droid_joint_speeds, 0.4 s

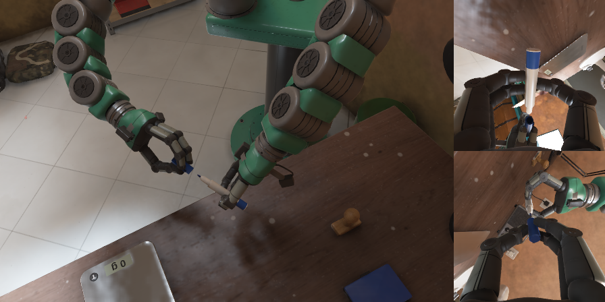R joints -17 17 26 15 45 24 -150, 788 -75 179, 33 89 -31, -43 43 79, 4, tips 0 -8 144, 12 14 146, -12 12 145. L joints -10 15 6 19 35 12 155, 802 20 120, 41 -48 -77, 90 10 42, 11, tips 0 17 129, 12 -11 129, -12 -11 129. Camera 1062 156 723, -51 -23 -83, -32 95 -7

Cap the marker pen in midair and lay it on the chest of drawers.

[0.00, 0.00, 0.00, 0.00, 0.01, 0.00, 0.00, 1.00, 0.000, 0.000, 0.000, 0.000, 0.000, 0.000, 0.000, 0.000, 0.000, -0.01, 0.00, 0.00, 0.00, 0.01, -0.01, 0.00, 1.00, 0.000, 0.000, 0.000, 0.000, 0.000, 0.000, 0.000, 0.000, 0.000]
